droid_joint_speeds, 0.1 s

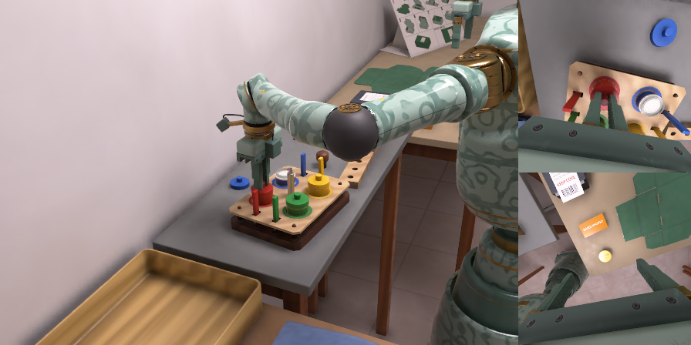R joints 149 79 -125 117 146 -123 70, 382 -400 224, 0 -1 -100, 14 -99 1, 110. L joints 86 82 -81 102 120 -104 61, 425 476 94, 2 0 -100, 15 -99 0, 13. Torso joints 310. Base. Camera -338 1256 705, 62 -63 -47, -73 -68 -5

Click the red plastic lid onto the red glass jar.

[0.00, 0.00, 0.00, 0.00, 0.00, 0.00, 0.00, 0.00, -0.04, -0.01, -0.01, -0.01, -0.05, 0.07, -0.03, 0.94, 0.000, 0.000, 0.000, 0.00]
